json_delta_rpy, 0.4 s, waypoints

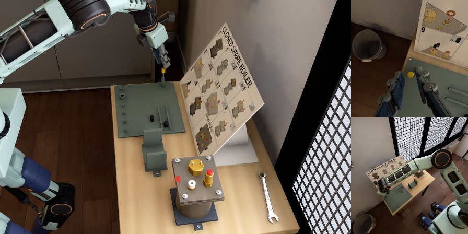R 530 397 915, 28 23 -93, 62 -78 0, 24. Base. Camera 458 -718 1735, 8 71 -70, 100 -7 5

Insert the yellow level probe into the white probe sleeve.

{"arm": {"position": {"x": 0.2, "y": 0.1, "z": -31.6}, "rotation": {"roll": 0.1, "pitch": -0.2, "yaw": 0.0}}}
